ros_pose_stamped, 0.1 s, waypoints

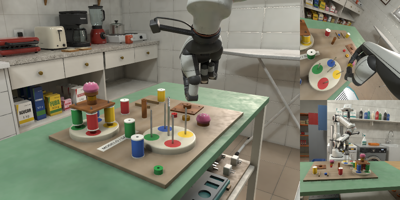R 474 30 125, 1 -2 -100, 55 -83 2, 5, tips 25 47 154, 25 84 157, 9 63 89, -14 60 80, -31 60 72. Camera 157 641 339, 57 -76 -30, -80 -59 -2
pose: {position: {x: 0.4739, y: 0.0297, z: 0.1253}, orientation: {x: 0.957, y: 0.289, z: 0.002, w: 0.009}}
gripper: {position: 0.0052}
thumb: {thumb_x: 0.0246, thumb_y: 0.0471, thumb_z: 0.1542}
index: {index_x: 0.0253, index_y: 0.0839, index_z: 0.1567}
middle: {middle_x: 0.0088, middle_y: 0.0634, middle_z: 0.0895}
ring: {ring_x: -0.0142, ring_y: 0.0598, ring_z: 0.0800}
little: {little_x: -0.0311, little_y: 0.0596, little_z: 0.0725}

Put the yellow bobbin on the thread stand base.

pose: {position: {x: 0.4706, y: 0.0543, z: 0.1140}, orientation: {x: 0.947, y: 0.321, z: 0.002, w: -0.001}}
gripper: {position: 0.0010}
thumb: {thumb_x: 0.0248, thumb_y: 0.0502, thumb_z: 0.1529}
index: {index_x: 0.0264, index_y: 0.0804, index_z: 0.1549}
middle: {middle_x: 0.0088, middle_y: 0.0632, middle_z: 0.0896}
ring: {ring_x: -0.0143, ring_y: 0.0606, ring_z: 0.0795}
little: {little_x: -0.0300, little_y: 0.0588, little_z: 0.0733}
